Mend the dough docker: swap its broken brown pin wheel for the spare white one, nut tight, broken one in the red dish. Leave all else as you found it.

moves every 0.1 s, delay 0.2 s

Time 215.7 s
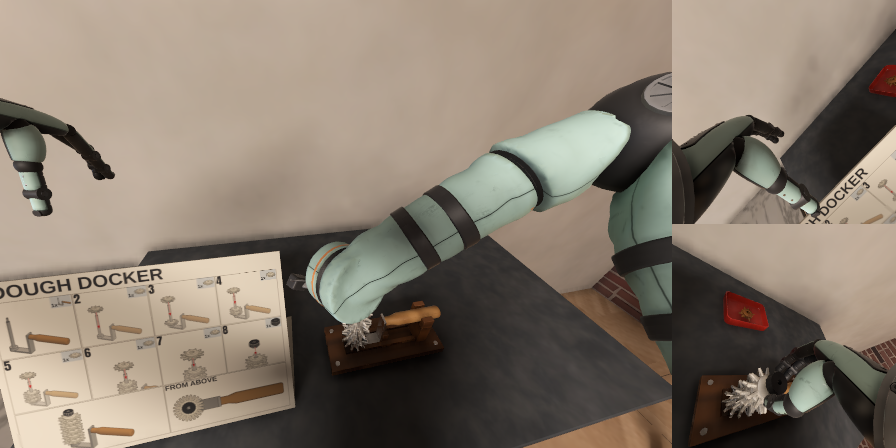C535 R514594316500600499552501586030t512518604i520561605m505561605e565510298 L418534316500600500514500401081t513510603i518411604m503410605e377524244

R500498500501485500500
R501498500500467501500
R502499499500453501500
R502499499500448501500
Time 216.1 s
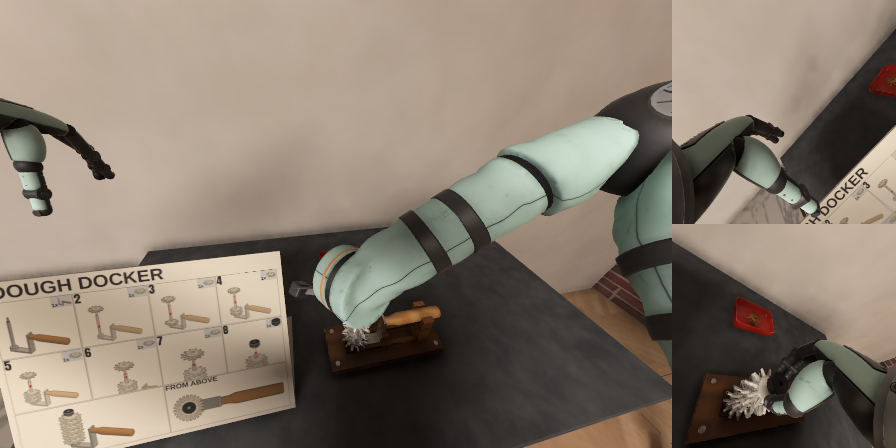C535 R514594316500600500527500596030t512518604i520561605m506561605e573514299 L418534317500600500514500401081t513510603i518411604m503410605e377524244

R502499499500446500500
R502499499500446500500
R501499499500446501500
R500499499500449502500
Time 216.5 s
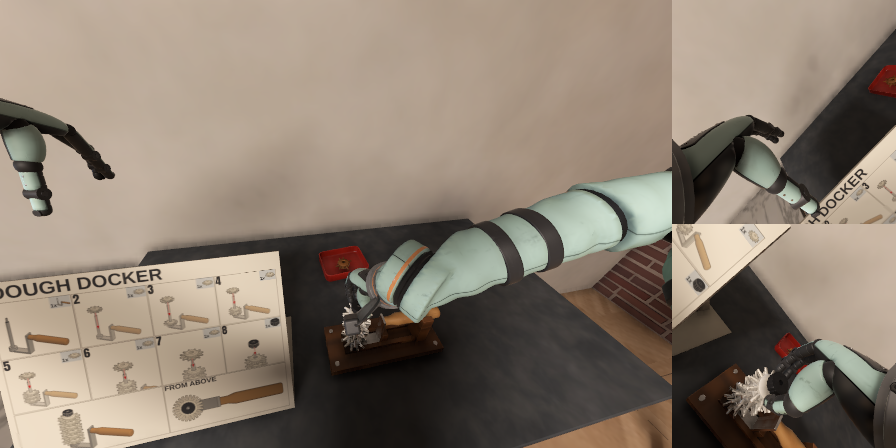C535 R514594316501600500448501586030t512518604i520561605m506561605e596527294 L418534316500600500514500401081t513510603i518411604m503410605e376524244

R500498500500452502500
R500498501500453501500e505517501
R500498501500452501500
R500498500499450501500
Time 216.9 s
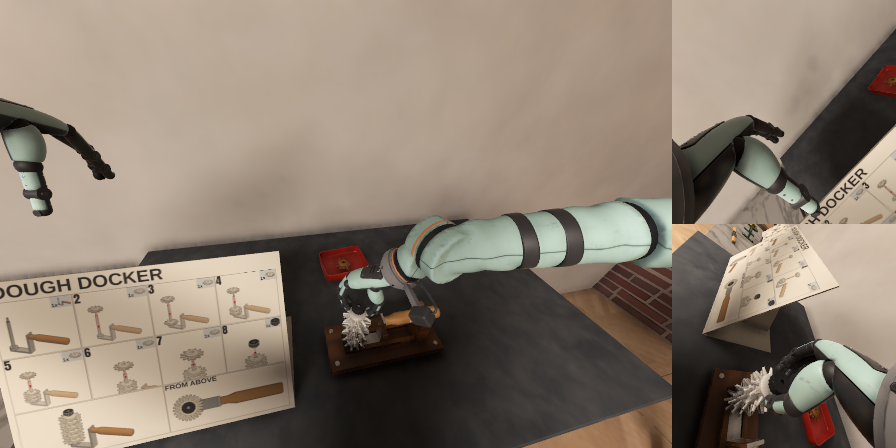C535 R514594316502600501404501526030t512518604i520561605m506561605e604532291 L418534317500600500514500401081t513510603i518411604m503410605e377524244

R499498499499447501500
R499498498499446501500
R499498498499447501500t500501500
R499498498499459500500t500505500i500496500m500496500e469507518
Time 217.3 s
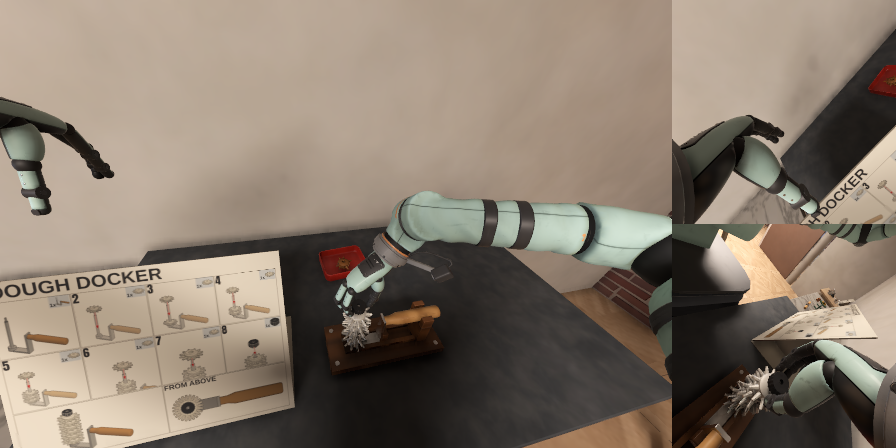C535 R514594316500600501414501449030t512518604i520561605m506561605e597542298 L418534316500600500514500401081t513510603i518411604m503410605e377524244

R499499499500476500500
R500498499500493500500i500496500m500496500
R500498498500505500500t500499500i500496500m500496500
R501499498500523500500t501504499i499499500m500499500
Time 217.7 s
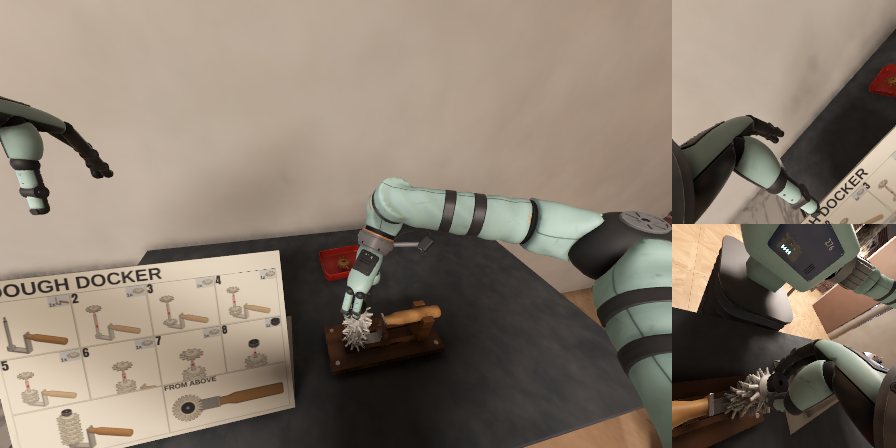C535 R514593316499600500440500420024t513521604i520558605m506558605e590544302 L418534316500600500514500401081t513510603i518411604m503410605e377524244

R501499499500542499500t501510498i499497499m499497499
R501498499500552500500t502515496i499496498m499496498e529486480
R501498499500554501500
R501498499500552501500i499494498m500495498
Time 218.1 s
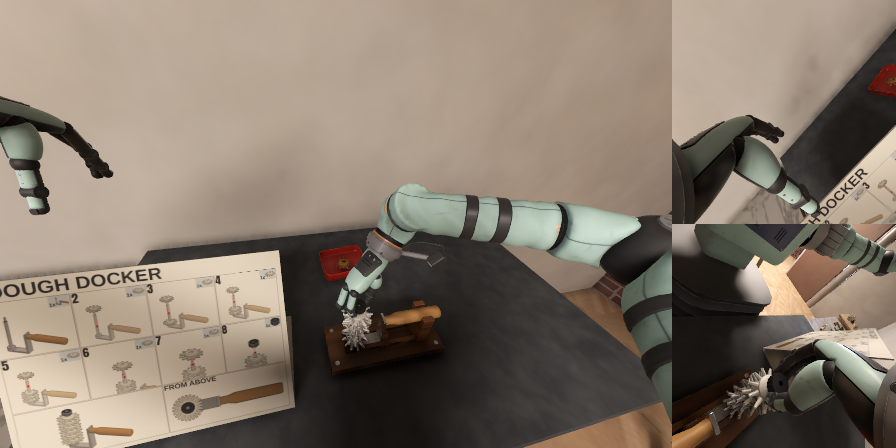C535 R514594316501600501407501463022t512522604i520557605m505557605e600541296 L418534316500600500514500401081t513510603i518411604m503410605e377524244

R500498498500549501500t502512497i499493499m500494498
R500498498500547501500
R500498498500546500500
R500499498500547500500
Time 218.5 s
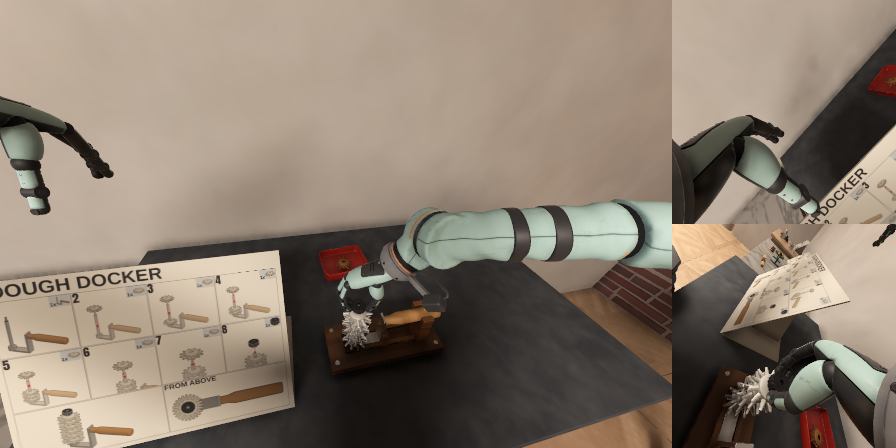C535 R514594316501600500407501538021t512523604i520557605m505557605e604531290 L418534316500600500514500401081t513510603i518411604m503410605e377524244

R500499499501551500500
R500498500501554500500
R500498500501554500500e452476518
R500499499501554500500
